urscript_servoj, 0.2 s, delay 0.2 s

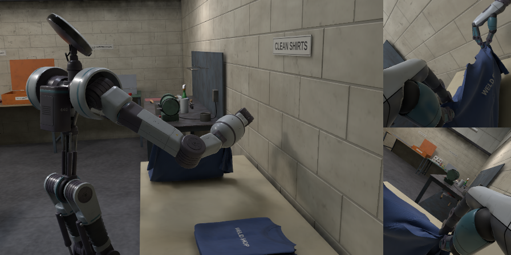R joints 32 53 -11 84 104 -68 -59, 689 -434 248, 22 33 -92, 52 76 40, 0, tips 21 48 153, 31 66 156, 6 64 154. L joints 74 10 -96 133 9 -116 96, 419 -174 279, 36 -4 -93, -92 13 -36, 0, tips 22 -51 151, 31 -69 156, 6 -63 153. Torso joints 568. Base. Camera -1045 -1544 774, 77 60 -22, 61 -79 -3
servoj([0.5627, 0.9180, -0.1878, 1.4580, 1.8074, -1.1811, -1.0279]) # right
rq_move(255) # right
set_thumb([0.021, 0.048, 0.153]) # right
set_index([0.031, 0.066, 0.156]) # right
set_middle([0.006, 0.064, 0.154]) # right
servoj([1.3001, 0.1739, -1.6669, 2.3223, 0.1597, -2.0175, 1.6769]) # left
rq_move(255) # left
set_thumb([0.022, -0.051, 0.151]) # left
set_index([0.031, -0.069, 0.156]) # left
set_middle([0.006, -0.063, 0.153]) # left
set_torso([0.568])
set_base([0.000, 0.000, 0.0000])

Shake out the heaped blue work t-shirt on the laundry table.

servoj([0.4509, 0.9364, -0.1363, 1.4251, 1.8588, -1.1976, -1.1539]) # right
set_thumb([0.026, 0.083, 0.137]) # right
set_index([0.028, 0.041, 0.143]) # right
set_middle([0.006, 0.054, 0.149]) # right
servoj([1.2677, 0.0791, -1.7829, 2.2489, 0.1379, -2.0138, 1.7765]) # left
set_thumb([0.026, -0.080, 0.138]) # left
set_index([0.028, -0.043, 0.143]) # left
set_middle([0.007, -0.055, 0.148]) # left
set_base([0.000, 0.000, 0.0001])
